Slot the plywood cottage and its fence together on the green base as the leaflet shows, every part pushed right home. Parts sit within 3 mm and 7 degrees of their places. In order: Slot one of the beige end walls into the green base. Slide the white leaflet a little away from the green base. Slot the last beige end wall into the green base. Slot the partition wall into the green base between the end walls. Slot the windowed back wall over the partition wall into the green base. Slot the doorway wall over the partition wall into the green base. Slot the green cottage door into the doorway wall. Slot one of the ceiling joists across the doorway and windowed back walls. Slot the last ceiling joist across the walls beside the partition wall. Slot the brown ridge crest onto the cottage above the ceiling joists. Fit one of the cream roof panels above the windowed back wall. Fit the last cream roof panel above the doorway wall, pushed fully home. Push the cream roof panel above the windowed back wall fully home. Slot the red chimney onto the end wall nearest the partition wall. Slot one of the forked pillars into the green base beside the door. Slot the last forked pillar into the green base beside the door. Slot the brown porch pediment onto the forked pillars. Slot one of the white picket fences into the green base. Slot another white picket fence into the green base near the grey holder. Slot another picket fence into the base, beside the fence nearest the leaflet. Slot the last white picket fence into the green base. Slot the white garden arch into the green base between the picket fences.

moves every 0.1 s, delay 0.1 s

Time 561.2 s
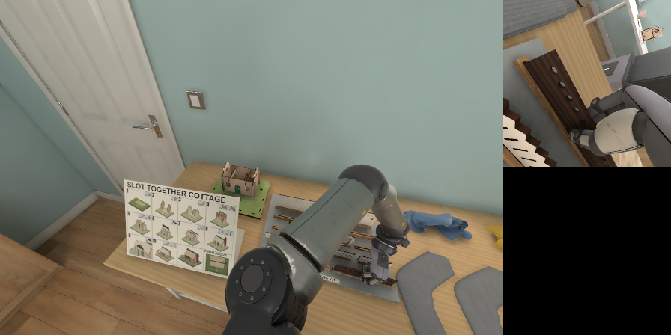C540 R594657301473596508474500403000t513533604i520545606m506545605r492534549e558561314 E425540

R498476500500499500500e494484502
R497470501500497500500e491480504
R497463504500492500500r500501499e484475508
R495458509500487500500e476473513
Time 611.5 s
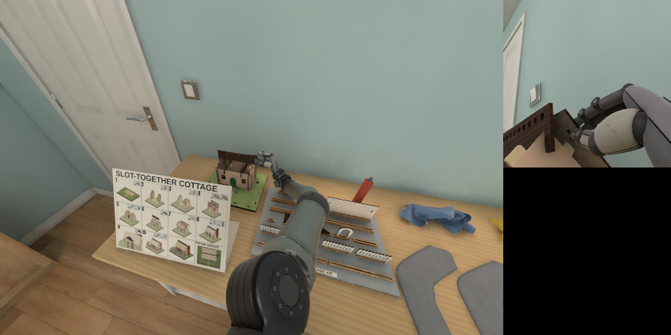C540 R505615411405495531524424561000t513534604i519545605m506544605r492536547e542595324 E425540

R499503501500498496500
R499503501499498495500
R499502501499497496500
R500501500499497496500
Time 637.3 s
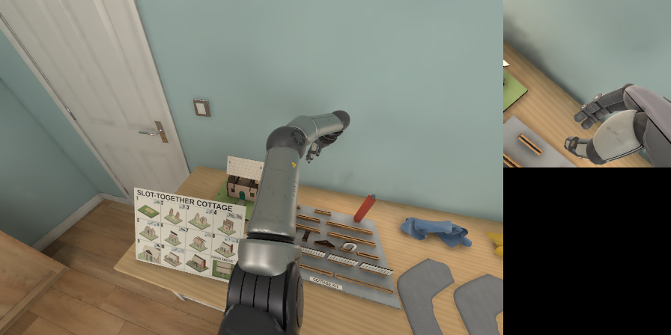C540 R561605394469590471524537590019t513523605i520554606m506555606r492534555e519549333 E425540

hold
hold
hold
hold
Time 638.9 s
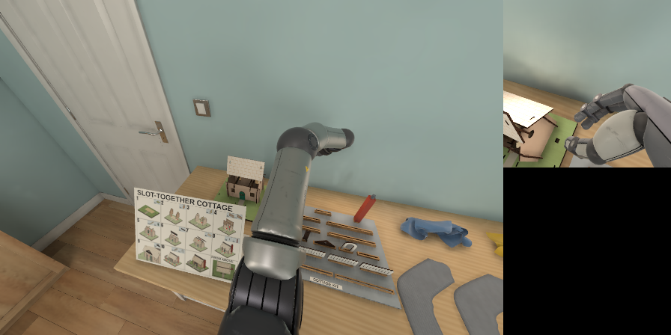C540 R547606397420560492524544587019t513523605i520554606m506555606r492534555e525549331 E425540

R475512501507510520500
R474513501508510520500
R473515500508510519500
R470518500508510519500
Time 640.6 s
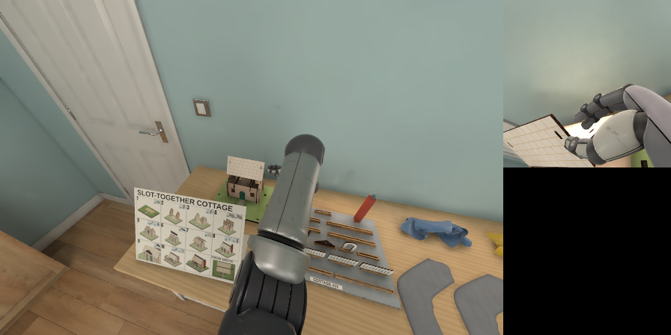C540 R520623399404507526527536589019t513523605i520554606m506555606r492534555e530553331 E425540

R486499503
R488499503
R490499502
hold
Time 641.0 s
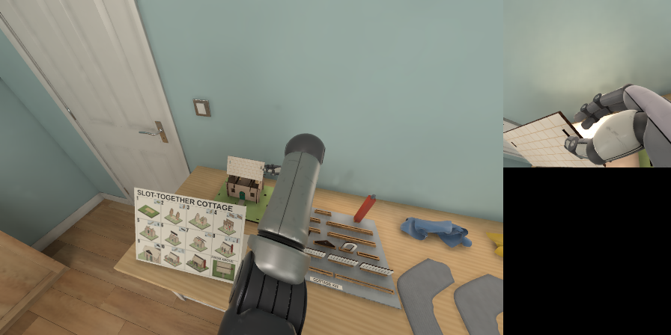C540 R515623400404506526527537589019t513523605i520554606m506555606r492534555e530552331 E425540

hold
hold
Rt500504500i500494500m500495500
Rt500505500i500493500m500494500
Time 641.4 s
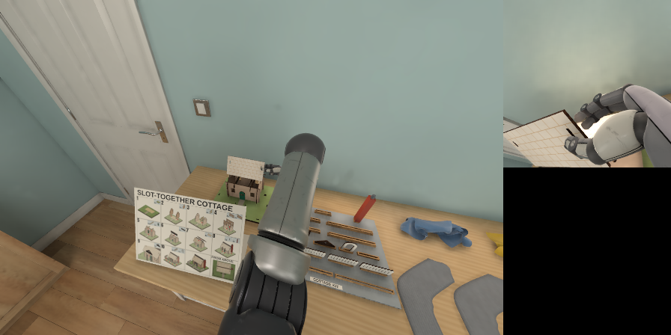C540 R514623400404506526527537589019t513523605i520554606m506555606r492534555e530552331 E425540

Rt500505500i500493500
Rt500505500i500493500m500494500
Rt500505500i500493499m500494500
Rt500505500m500494500
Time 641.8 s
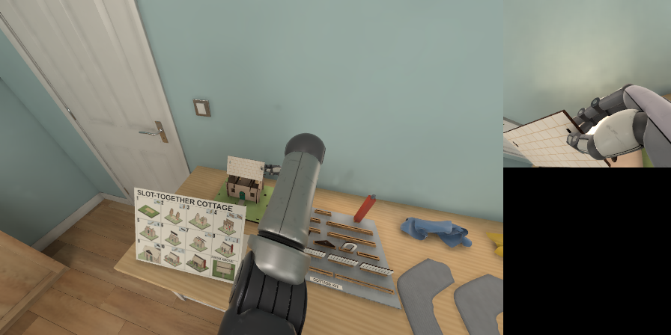C540 R514623400404506526527537589005t513529605i520547607m506548606r492534555e530552331 E425540

Rt500505500m500495500
Rt501511496i498494498m499496497
Rt502521490i497489495m499491494r500500498
Rt504529484i495484493m498487491
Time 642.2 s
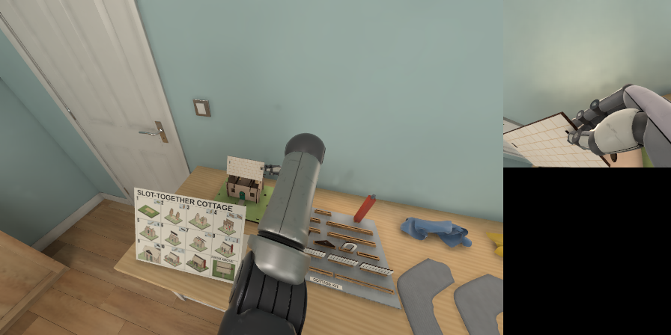C540 R514623400404506526527537589000t513531605i520544606m505544606r492534555e530552331 E425540

Rr500500497
Ri495484493
Rr500500498
R499498500500500501500r500500498
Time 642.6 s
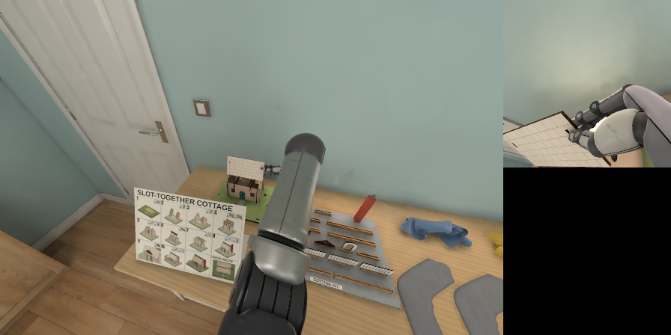C540 R514623400404506526527537589000t513532604i521543606m507544605r492534552e530552331 E425540

R500495501500500502500
R500491502501501503500i496484492r500500498
R501487502501501504500
R500489500498501505500r500500498
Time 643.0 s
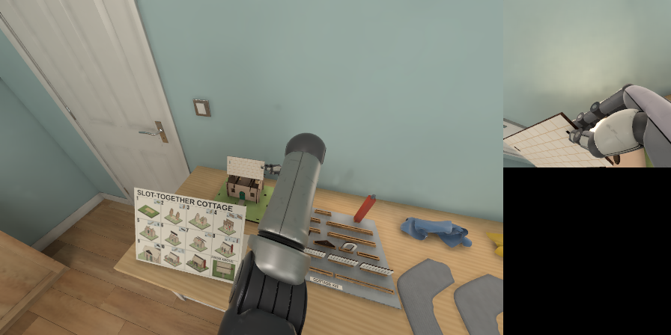C540 R514621401404504527526537589000t513532604i520542606m507543605r492534550e530552331 E425540

R498494496494500506500
R496500492490499506500e496496500
R495504489487499506500i495485493r500501499
R495506488486499505500
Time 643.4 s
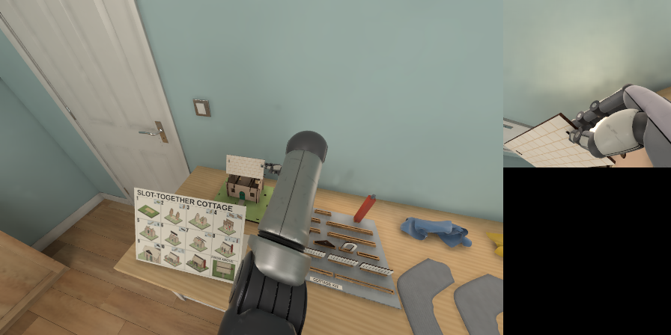C540 R514620400404499527524546586000t513532604i520542605m507544605r492534549e530550330 E425540

R495507488486498505500
R495507488486498505500
R495508488486498506500r500501499
R495511488488499505500
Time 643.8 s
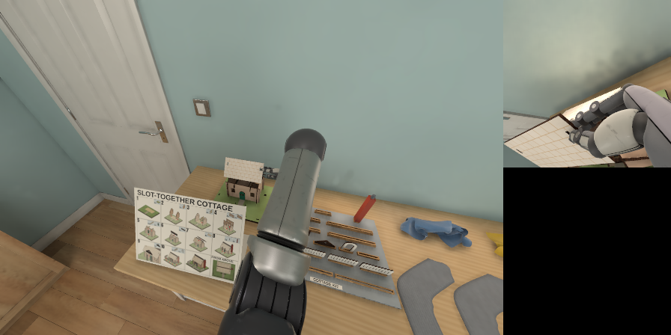C540 R513622396403498525519561577000t513532604i521542605m507544605r492535548e529549330 E425540

R495517488490499505500
R496520490494500504500
R497521493
R498519495499501501500
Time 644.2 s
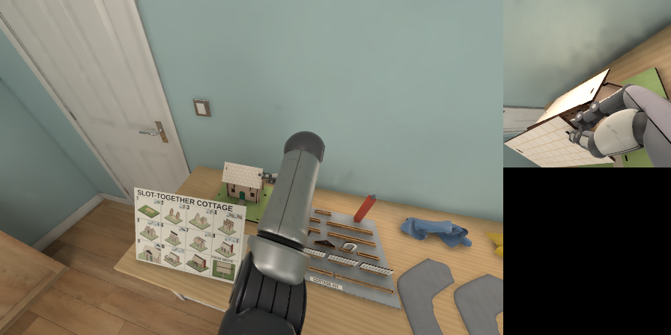C540 R511628392403495525515570570000t513532604i521542605m507544605r492536547e529551331 E425540

R498517496500501501500
R498514496t505528486r500501500
R498511497
R498507497
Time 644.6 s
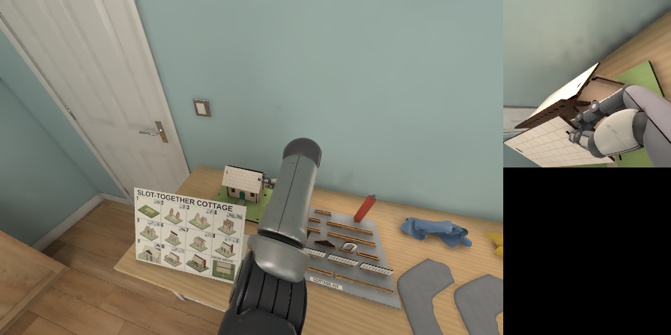C540 R511634391404494526514570570000t513532604i521542605m507544605r492536547e529556332 E425540

hold
Rt506529485
hold
hold
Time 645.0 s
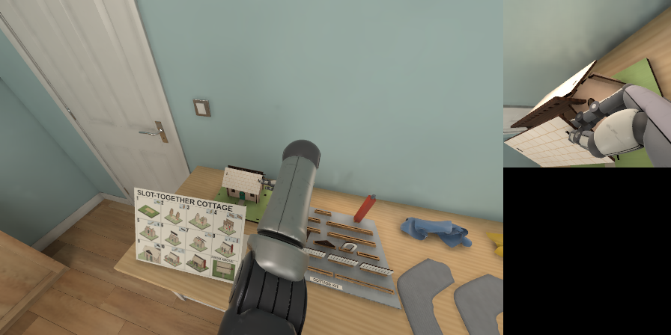C540 R511635391404494526514570570000t513532604i521542605m507544605r492537547e529557333 E425540

R499499499499501500500
R499499500498502500500
R499499500497502499500
R500500499496502499500
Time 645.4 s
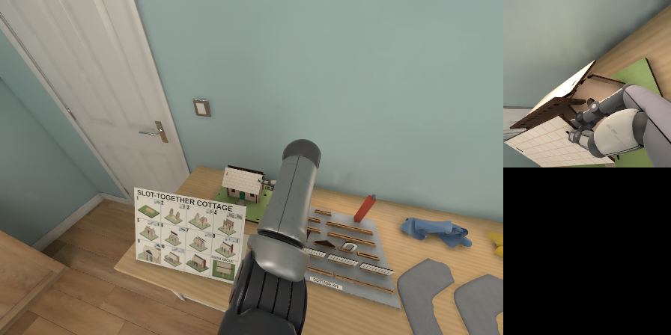C540 R511635391404495527515571569000t513532604i521542605m507544605r492537547e529557332 E425540

R500500499496502498500
R500499499496503498500
R499499500496503498500
R499499499495503499500
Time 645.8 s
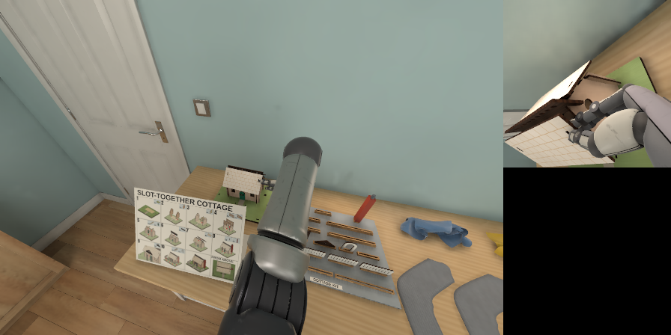C540 R511636391405498530519574565000t513532604i521542605m507544605r492537547e529555332 E425540

R499499499495502499500
R500499499495502499500
R499499499496502498500
R499500499496502498500
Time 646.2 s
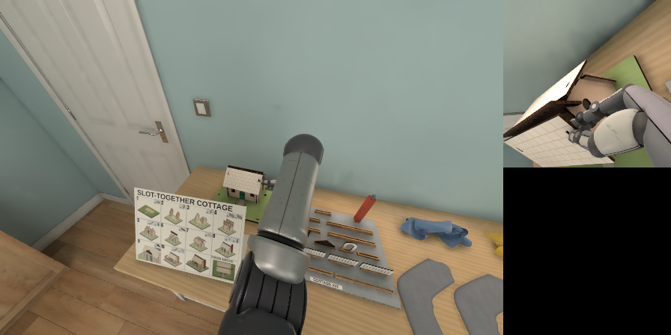C540 R511636391406501533522577559000t513532604i521542605m507544605r492537547e529553331 E425540

R499500499496502498500
R499502498497502497500e495496500
R498503497498502496500t507529485
R498504496498503496500
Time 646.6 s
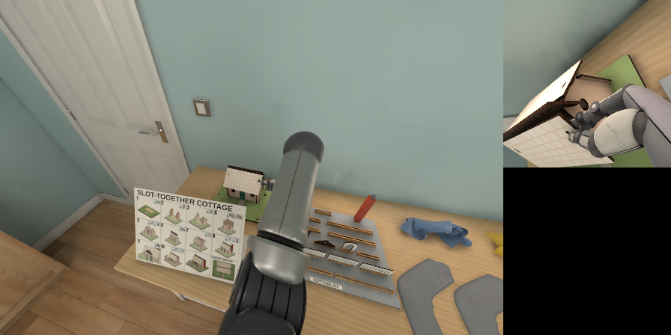C540 R511636391407505535525579556000t513532604i521542605m507544605r492537547e529551331 E425540

R498503497499503496500
R499502498499503496500
R499500499499503496500
R499499500499504496500
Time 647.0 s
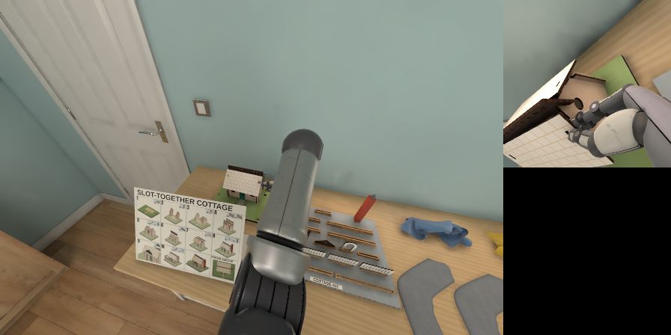C540 R511638391408510538531579553000t514532604i521542606m507544605r492537547e528549331 E425540

R499498501499504497500
R499499500499504497500
R500499501499504497500
R500501502499504498500
